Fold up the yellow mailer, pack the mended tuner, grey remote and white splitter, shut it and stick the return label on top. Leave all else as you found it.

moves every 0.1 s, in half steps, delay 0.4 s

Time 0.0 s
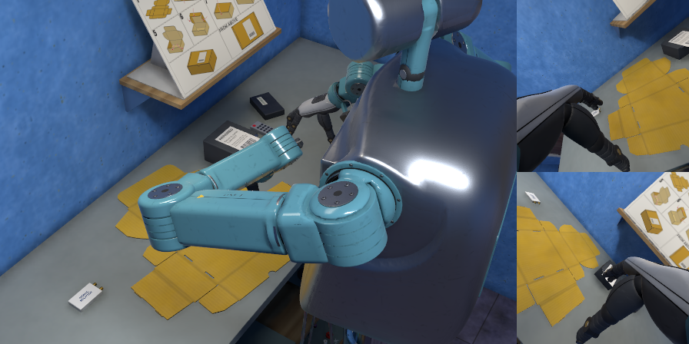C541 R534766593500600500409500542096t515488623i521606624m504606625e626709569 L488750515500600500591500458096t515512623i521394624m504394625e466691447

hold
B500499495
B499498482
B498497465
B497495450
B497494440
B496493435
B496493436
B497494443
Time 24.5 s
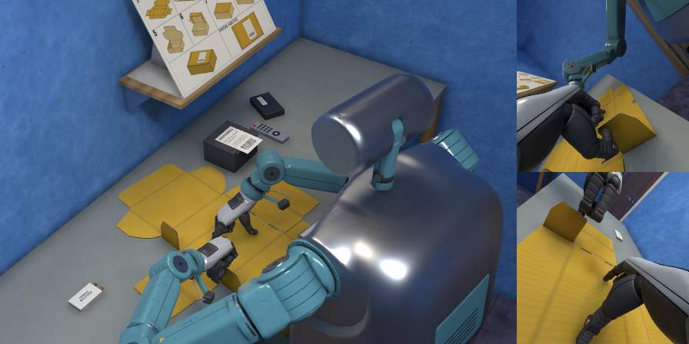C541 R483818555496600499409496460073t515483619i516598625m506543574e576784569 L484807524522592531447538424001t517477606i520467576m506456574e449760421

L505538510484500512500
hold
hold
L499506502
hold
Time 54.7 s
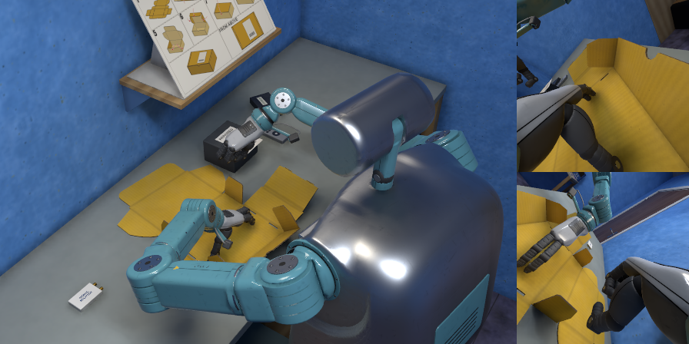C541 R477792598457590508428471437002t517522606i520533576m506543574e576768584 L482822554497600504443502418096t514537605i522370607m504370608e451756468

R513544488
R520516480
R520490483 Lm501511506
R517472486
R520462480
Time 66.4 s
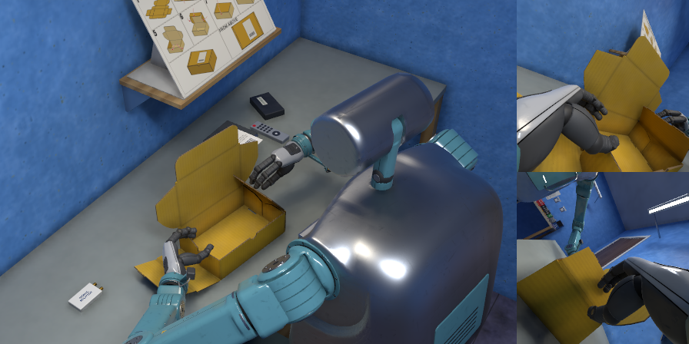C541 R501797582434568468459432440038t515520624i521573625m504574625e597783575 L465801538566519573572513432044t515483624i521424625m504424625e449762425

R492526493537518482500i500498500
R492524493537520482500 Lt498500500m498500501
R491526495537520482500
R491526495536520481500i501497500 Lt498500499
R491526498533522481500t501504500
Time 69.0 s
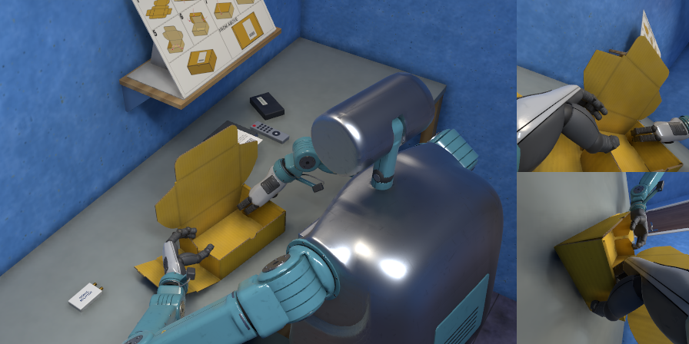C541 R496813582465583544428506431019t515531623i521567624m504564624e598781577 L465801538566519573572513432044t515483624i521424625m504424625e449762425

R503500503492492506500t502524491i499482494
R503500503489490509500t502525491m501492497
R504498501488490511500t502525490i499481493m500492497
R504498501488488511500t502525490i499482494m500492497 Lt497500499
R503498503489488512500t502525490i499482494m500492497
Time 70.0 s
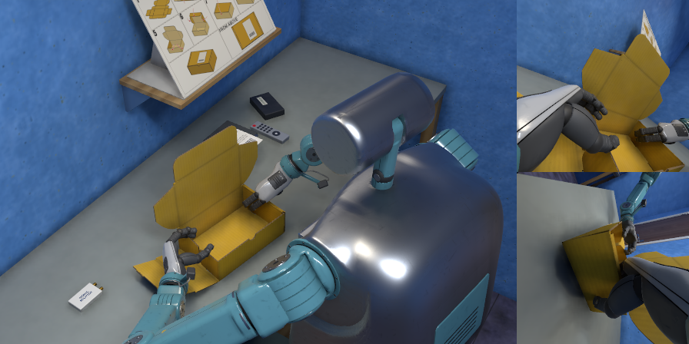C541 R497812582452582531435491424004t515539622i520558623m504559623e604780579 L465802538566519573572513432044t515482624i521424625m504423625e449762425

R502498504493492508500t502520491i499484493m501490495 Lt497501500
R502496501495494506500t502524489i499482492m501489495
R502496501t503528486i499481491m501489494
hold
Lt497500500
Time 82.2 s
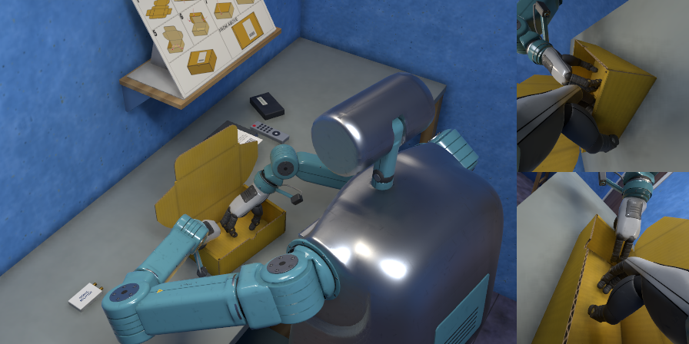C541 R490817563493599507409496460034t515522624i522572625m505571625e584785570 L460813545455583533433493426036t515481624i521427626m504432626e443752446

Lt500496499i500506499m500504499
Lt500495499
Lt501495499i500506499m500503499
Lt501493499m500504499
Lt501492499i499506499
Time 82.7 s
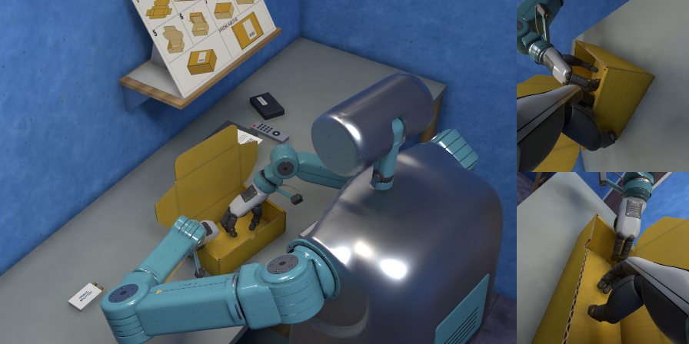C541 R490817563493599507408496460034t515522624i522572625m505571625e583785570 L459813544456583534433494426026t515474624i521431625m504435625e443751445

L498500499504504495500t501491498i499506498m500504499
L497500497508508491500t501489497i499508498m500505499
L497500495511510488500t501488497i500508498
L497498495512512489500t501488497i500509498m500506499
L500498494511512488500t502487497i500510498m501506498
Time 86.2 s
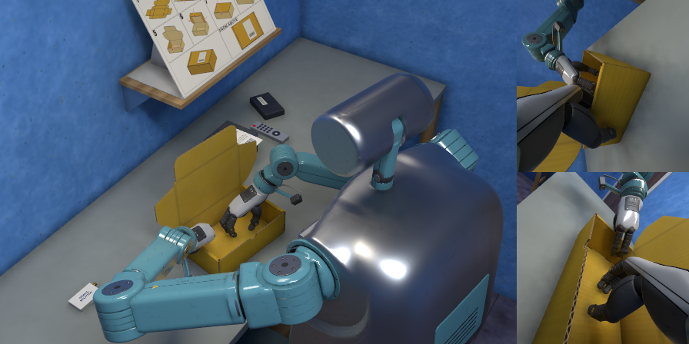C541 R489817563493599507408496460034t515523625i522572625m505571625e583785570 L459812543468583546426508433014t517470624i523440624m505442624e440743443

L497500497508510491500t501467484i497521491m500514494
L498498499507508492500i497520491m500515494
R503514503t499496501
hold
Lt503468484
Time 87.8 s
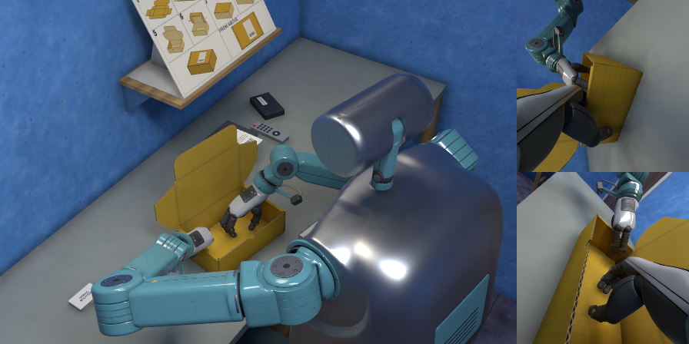C541 R489817563493599508408496460034t514522624i522572625m505571625e583785570 L458813542465580549425508434004t512464623i520445623m503445624e440744442

Rt501495501 L502520501t504492498i499502499
hold
hold
Li500501500
R503510503t501489501i500505500m500505500 Lt503495499m500502499
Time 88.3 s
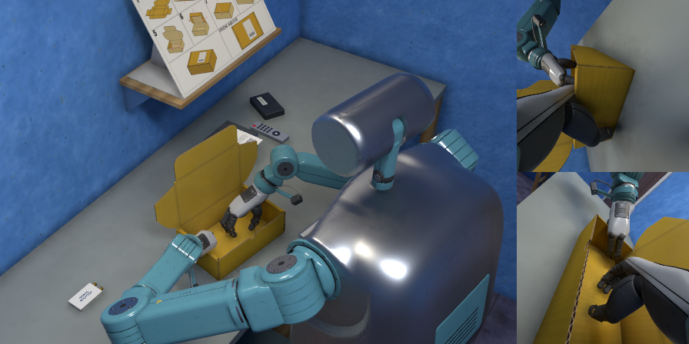C541 R490817563493599508408496460034t514522624i522572625m505571625e583785570 L458816542456578545429500429005t512465623i521445624m504445624e444754440

R503498503t502482500i500511500m500511500 Lt500499500i500501500m500501500
R502474504t502474499i500515500m500516500 Lt500501500i500499500m500499500
R500440503t502472497i500517500m500518500 Lt500501500i500498500m500498500
R500412503t500484499i499517500m500518500 Lt500501500i500497500m500497500
R503396508499500502500t499490499i499515500m500518500 L498516499t500502499i500496500m500497500
R518404529497498503500t499496500i500510500m500513500 L498510499t501508500i500489501m500489500
R544440565492492506500i500506500 L500498497t502511500i501483501m500487500
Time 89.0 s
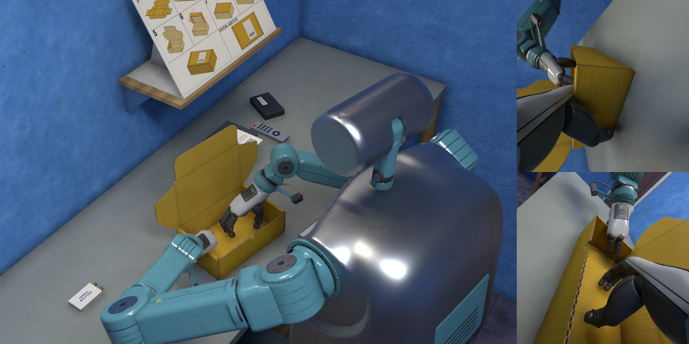C541 R490815563493599507408496460059t516507625i522581625m504581625e583785571 L458817543456578544429500429007t512467624i521445624m504445625e444754440

R567474596489490509500i500504499 L505480494t502508501i501482501m500489501
R578488608488490511500 L513454488i500492501
R578492608488490511500e568484520 L521430482i500500501
R577492610489488509500 L524414476t501500500
R577494610489488509500 L523412464498494496500
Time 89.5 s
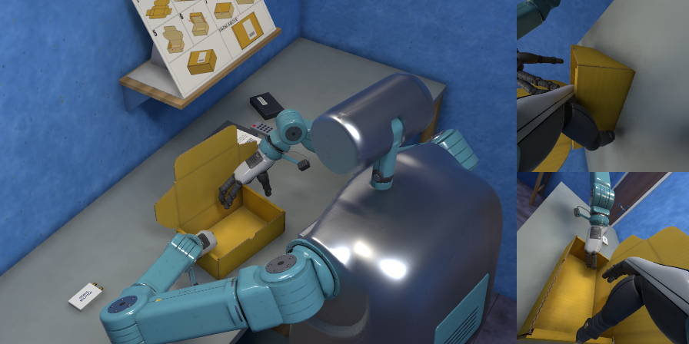C541 R494793570490599505410493458096t515488623i521603625m504605625e584777579 L458817542456579544429500429024t513474624i521435624m504435624e443753440

R577492610489490509500 L510422443496482483500
R577492607489490509500 L495440421492470472500
R577492607491490511500 L479460402489458461500
R574496607496496507500 L470474394486452456500
R571508607506508502500 L467480394484452454500
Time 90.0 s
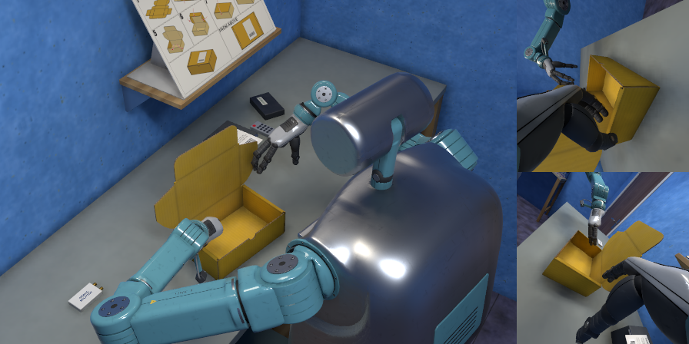C541 R514790598480598493416479451096t515488623i521603625m504605625e601772585 L463798537456578543430500428034t515478624i521428626m504429625e441746434

R567518606518520497500 L469482404486456458500
R564530603529534491500 L475486422489464467500
R559538602539544486500 L484492446493474475500
R557542602543550484500 L491496474
R554542603544550486500
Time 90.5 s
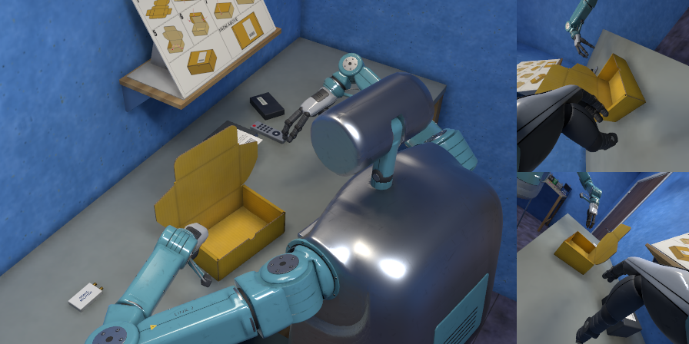C541 R533788627473595486420470449096t515488623i521603625m504605625e602762591 L459788511473594522463511408034t515478624i521428626m504429625e445736409

R552542601542548486500
R547540592537544488500
R538532575532536491500
R525522554525526493500
R510512525
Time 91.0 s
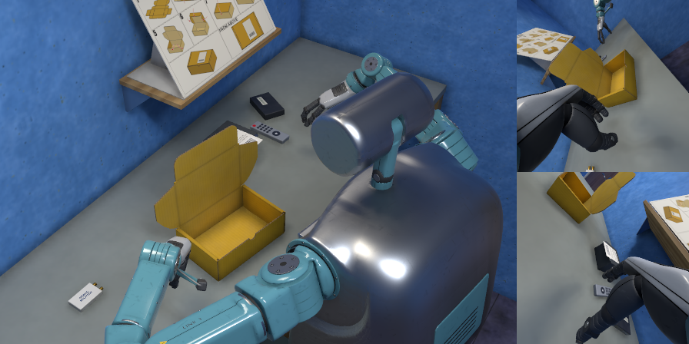C541 R549798655484595526403490476096t515488623i521603625m504605625e612761590 L456786498488598513483511402034t515478624i521428626m504429625e451731398

R500506506
hold
hold
hold
hold
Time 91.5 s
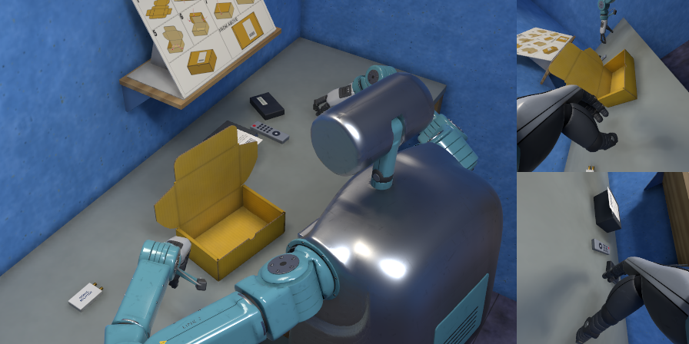C541 R559804673501587549400500503096t515488623i521603625m504605625e614763589 L456786498488598513483511402034t515478624i521428626m504429625e451731398

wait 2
B500498502
B499491508
R500502500 B497481519
B495469531
B494458541
B494449549
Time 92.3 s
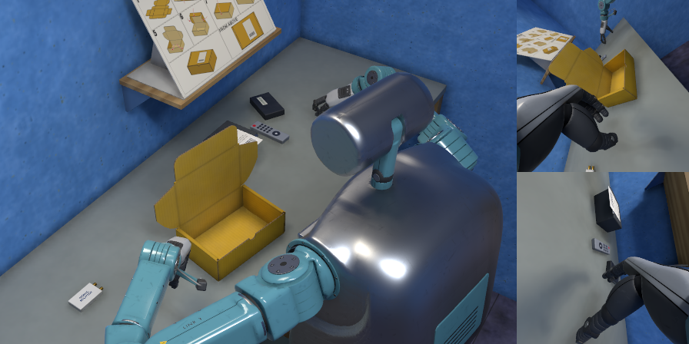C541 R558804674501587550400500502096t515488623i521603625m504605625e614764589 L456786498488598513484511402034t515478624i521428626m504429625e451731398

B493443555
B493438560
B493436563
B493436563
B493437561
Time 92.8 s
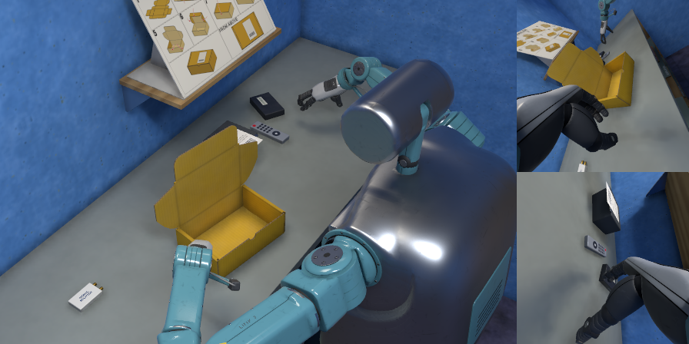C541 R545804684494587549401500488096t515488623i521603625m504605625e614764606 L470786496486598511498511401034t515478624i521428626m504429625e475731396

B494441557
B494448552
B495456544
B496465535
B497476524
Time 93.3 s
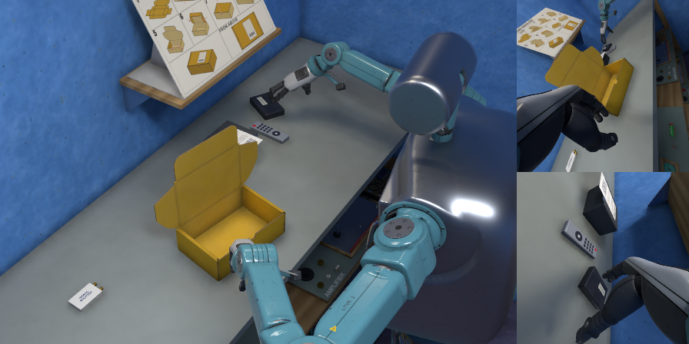C541 R522804697482587547406500465096t515488623i521603625m504605625e607764637 L493786497484598507521511403034t515478624i521428626m504429625e521731400

B498488512
hold
hold
hold
hold
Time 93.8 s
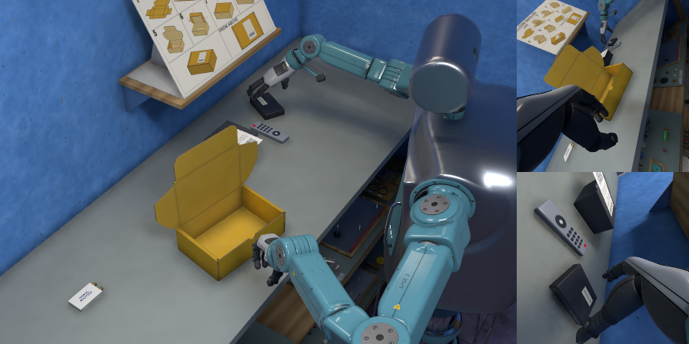C541 R507805702476587544412500453096t515488623i521603625m504605625e598764656 L505786500483598505534510407034t515478624i521428626m504429625e549731409

hold
hold
hold
R499518498500502500500t500504501i500497500m500495500
R499534496i500497500
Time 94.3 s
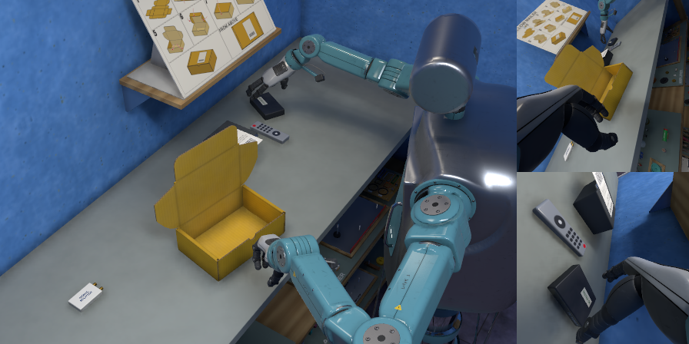C541 R507805702476587544412500453096t515488623i521603625m504605625e597764656 L505786499483598505534510407034t515478624i521428626m504429625e550731409

R499544496500502500500t500505501i500498500m500495500
R499544498500502500500t500507501m500495500
R499540498500502500500m500495500
R500532500t499505500i501505498m500495500
R500518500t500503500i501509498m500495500
Rt500503500m500495500
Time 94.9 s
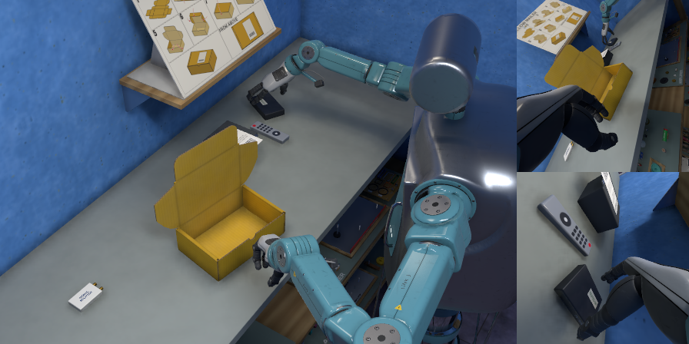C541 R507810701477587544411500454091t516492624i521596627m504601625e597766655 L505786499483598505534510407034t515478624i521428626m504429625e550731409

Rt500503500i500507498m500495500
Rt500503500m500495500
Rt500503499m500495500
Rt500503500m500495500
Rt500503500m499500500
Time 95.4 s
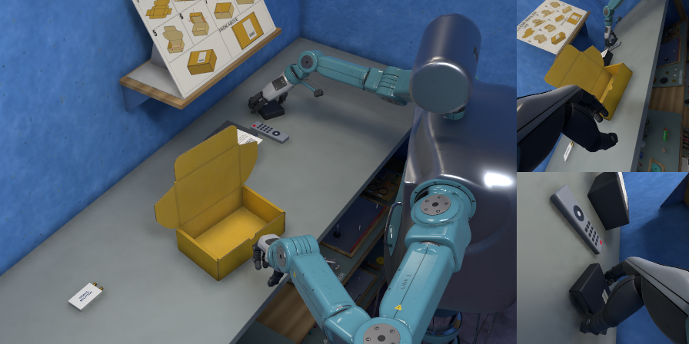C541 R507817701477587544411500454082t515500625i521600626m504593625e596768653 L505786499483598505534510407034t515478624i521428626m504429625e550731409

Rt500505500m500501500
Rt500503500i500499500m500499500
Rt500510500i500494502m500495500
R500482500t500516499i500490502m500492499
R499450498t500517499i500492502m500492499
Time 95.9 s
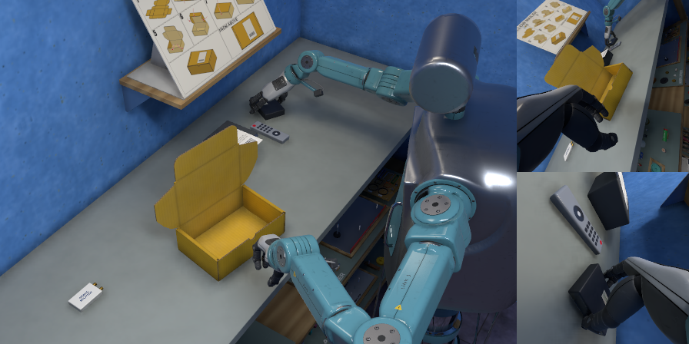C541 R507817701477587544411500454076t515504625i521603625m504587625e596768653 L505786499483598505534510407034t515478624i521428626m504429625e550731409

R502430476496498499500t500517499i500493502m500489499
R511432439490496501500i500494501m500487499
R517448407485494501500
R520466387481494500500i500496500
R519476377479492501500t499517498m501488498
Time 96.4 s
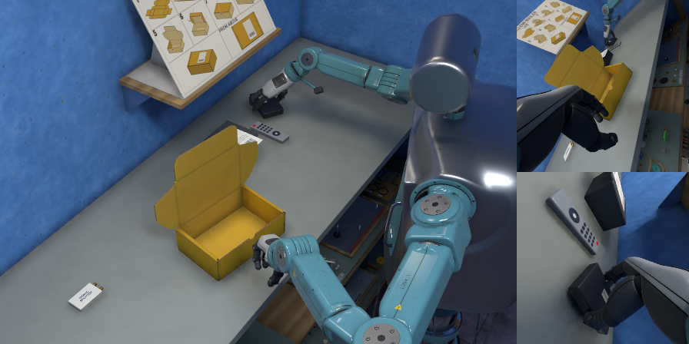C541 R507813701477587544411500454067t516509624i521594627m504589625e597767654 L505786499483598505534510407034t515478624i521428626m504429625e550731409

R520480375477492502500
R520480375477492502500
R522480374477492502500
R521480372477492502500
R519480373477492502500
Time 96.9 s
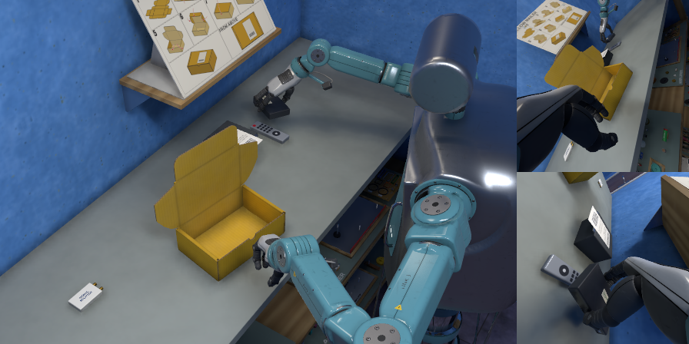C541 R511800677475592532413493450065t516509625i521591628m504588626e610767656 L505786499483598505534510407034t515478624i521428626m504429625e550731409

R520480375477492500500
R520480375477492500500
R520480375477490502500e498532475
R518480375477490502500e492536471
R516480376479492501500e484536467
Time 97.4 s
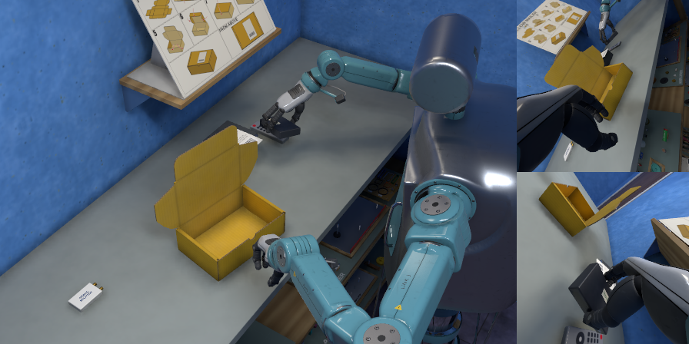C541 R517795643472595512417483447065t516509624i521591627m504589626e617770654 L505786499483598505534510407034t515478624i521428626m504429625e550731409

R512480375484492501500e472538463
R492486378494492502500t498517498m500487498e443540456
R459494383511492502500e401538445
R429500391529492505500e367526434
R409504402542492505500e354508426
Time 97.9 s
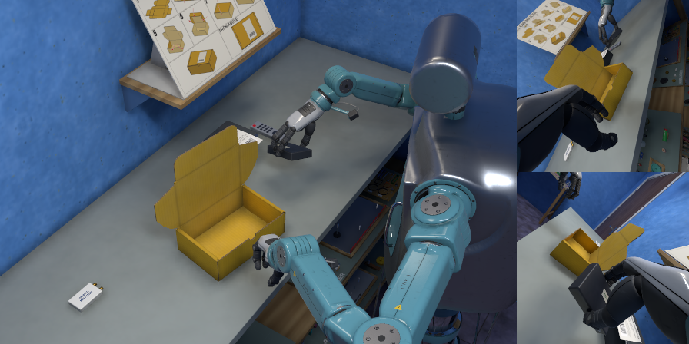C541 R522790609472596491421472445065t516509624i521591627m504589626e616778648 L505786499483598505534510407034t515478624i521428626m504429625e550731409

R402508413546492505500e358492420
R402510418549494506500
R411510427544494506500
R429506442535494505500
R453506463522496503500
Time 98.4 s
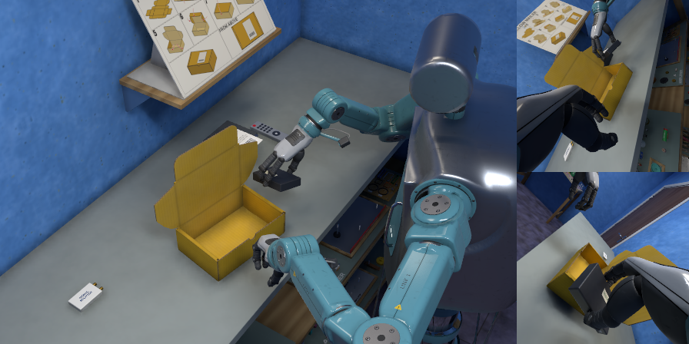C541 R510789580470595504426479436065t515509624i521591627m504589626e589786632 L505786499483598505534510407034t515478624i521428626m504429625e550731409

R480504486
R496502499
hold
hold
hold
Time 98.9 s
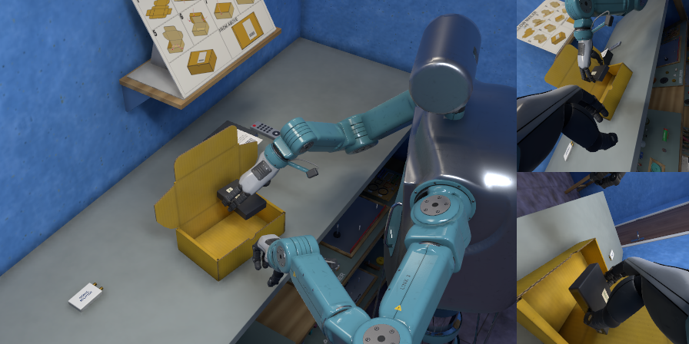C541 R490791564465587534430500429065t515509624i521591627m504589626e565779613 L505786499483598505534510407034t515478624i521428626m504429625e550731409

R500528500
R500558500
R502580499
R502582499
R502574499
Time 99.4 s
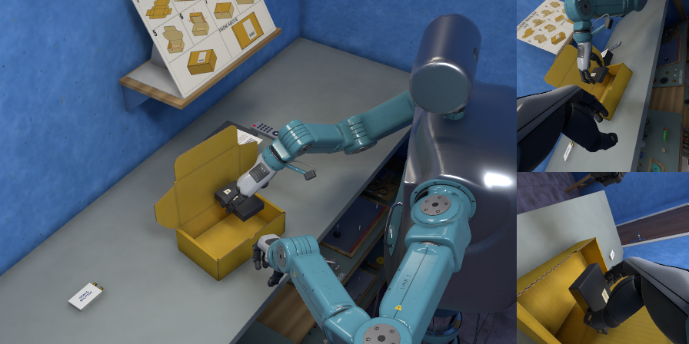C541 R489791564465587535430500429065t515509624i521591627m504589626e565779613 L505786499483598505534510407034t515478624i521428626m504429625e550731409

R502560499
R502544499
R502530499
R500514500
hold
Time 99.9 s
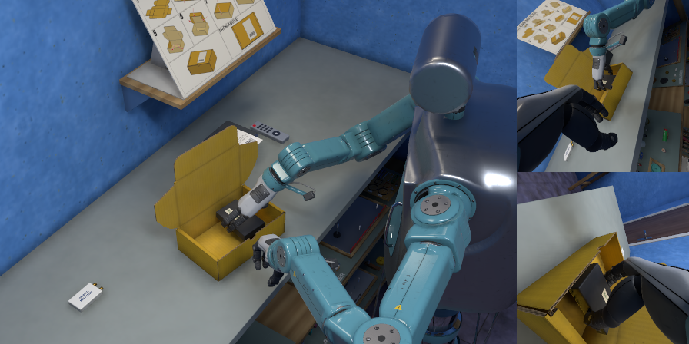C541 R489809563465587535430500429065t515509624i521591627m504589626e572785613 L505786499483598505534510407034t515478624i521428626m504429625e550731409

hold
R500502500t499512500i500499501m501490499
Rt500504500m500497500
Rt500499500i500499500m500501500
R501502502t500499500i500499500m500502500
Rt500499500i500501500m500502500
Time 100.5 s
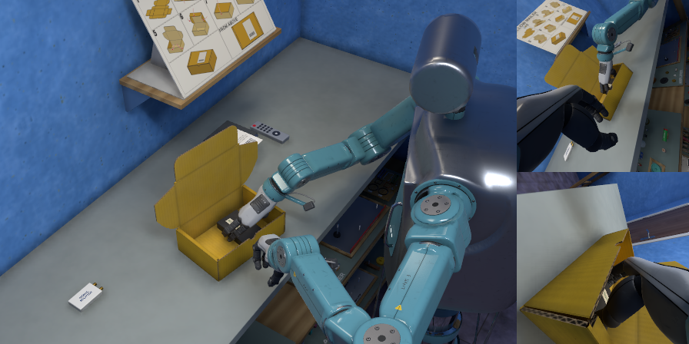C541 R489816563465587534430500429065t515509624i521591627m504589626e574787613 L505786499483598505534511407034t515478624i521428626m504429625e550731409

Rt501500500m500503500
Rt500496500i500506499m500506500
Rt500491500i500510498
Rt500493500i501512497
Ri500508498
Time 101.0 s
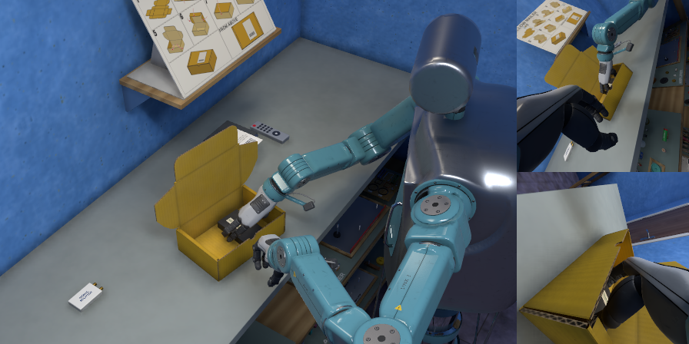C541 R489816563465587534430499429071t515505624i521593628m504590626e574787613 L505786499483598505534511407034t515478624i521428626m504429625e550731409

R500496500i500502500
R500486500i500498501
R498472501i500497501
R498448501i500496501
R502428499i500496500
